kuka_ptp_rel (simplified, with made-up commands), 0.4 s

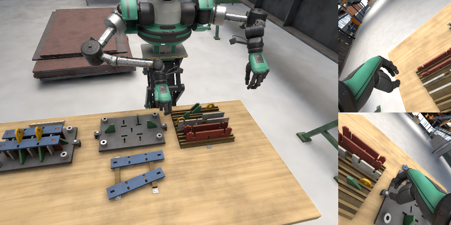R joints 62 42 -81 116 28 -77 75, 466 -71 115, 5 1 -100, 100 3 5, 16, tips 14 32 125, 23 62 125, 6 63 125, -10 41 65, -22 39 59. L joints 90 68 -80 106 68 -70 41, 531 291 285, 0 1 -100, -100 -1 0, 15, tips 15 -32 124, 23 -62 125, 6 -62 125, -10 -40 66, -22 -39 60. Torso joints 374. Base. Camera 1193 -227 794, -71 17 -68, 19 98 4

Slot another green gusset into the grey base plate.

R: PTP_REL {A1 0.18, A2 -16.72, A3 -2.30, A4 -7.56, A5 -3.65, A6 -8.60, A7 5.25}
R: GRIP(15.8)
L: PTP_REL {A1 -0.09, A2 -0.01, A3 -0.06, A4 -0.05, A5 -0.05, A6 0.13, A7 0.00}
L: GRIP(15.7)
